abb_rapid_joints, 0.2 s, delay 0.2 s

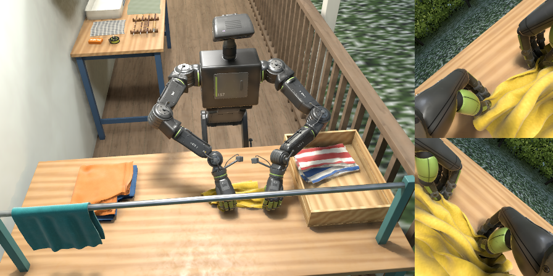R joints 91 23 -119 87 49 -37 83, 575 -42 818, 1 14 -99, 98 22 4, 3, tips 15 36 125, 21 54 126, 4 53 126, -13 54 122, -28 57 110. L joints 67 34 -81 85 48 -50 50, 591 101 817, 0 -15 -99, -98 22 -4, 2, tips 15 -36 125, 21 -54 126, 4 -53 127, -13 -51 122, -27 -55 110. Torso joints 392. Base. Camera 1600 -174 2119, -75 3 -66, 6 100 -3
T_ROB_R: MoveAbsJ [90.9,22.9,-119.2,86.7,49.0,-37.4,82.9], vmax, fine, tool0;
T_ROB_R: g_MoveTo 2.8;
T_ROB_R: Set_thumb [14.6,35.6,125.1];
T_ROB_R: Set_index [21.3,53.6,126.4];
T_ROB_R: Set_middle [4.0,53.1,125.8];
T_ROB_R: Set_ring [-13.0,53.5,121.8];
T_ROB_R: Set_little [-27.9,56.6,109.7];
T_ROB_L: MoveAbsJ [66.6,33.9,-81.4,85.2,47.8,-49.8,50.5], vmax, fine, tool0;
T_ROB_L: g_MoveTo 2.3;
T_ROB_L: Set_thumb [14.9,-35.7,125.1];
T_ROB_L: Set_index [20.9,-53.6,126.5];
T_ROB_L: Set_middle [3.7,-52.5,126.5];
T_ROB_L: Set_ring [-12.7,-50.8,122.2];
T_ROB_L: Set_little [-27.5,-54.8,109.8];
Set_torso [391.9];
Set_base [0.0,0.0,0.0];

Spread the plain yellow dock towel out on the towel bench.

T_ROB_R: MoveAbsJ [90.4,23.5,-119.0,87.9,47.2,-38.1,84.1], vmax, fine, tool0;
T_ROB_R: g_MoveTo 0.0;
T_ROB_R: Set_thumb [16.9,58.7,116.7];
T_ROB_R: Set_index [20.1,38.8,120.9];
T_ROB_R: Set_middle [4.3,45.0,123.0];
T_ROB_R: Set_ring [-12.5,47.5,121.8];
T_ROB_R: Set_little [-28.0,49.2,109.2];
T_ROB_L: MoveAbsJ [65.9,34.6,-81.4,86.5,46.8,-50.0,51.4], vmax, fine, tool0;
T_ROB_L: g_MoveTo 0.0;
T_ROB_L: Set_thumb [17.9,-63.2,113.2];
T_ROB_L: Set_index [19.8,-35.5,119.3];
T_ROB_L: Set_middle [4.8,-42.3,121.7];
T_ROB_L: Set_ring [-12.7,-47.4,121.1];
T_ROB_L: Set_little [-27.5,-49.4,109.2];
